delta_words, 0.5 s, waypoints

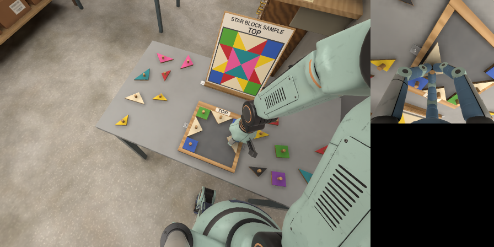R 209 663 212, 1 100 0, -95 1 32, 7, tips 0 -10 146, 9 5 146, -12 7 146. Base. Head 21 67. Camera 714, 0 92 39, 100 0 0

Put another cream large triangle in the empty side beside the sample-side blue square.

R down 5 tipaway 0 close 7t500509496i487494492m512493493 B500500500
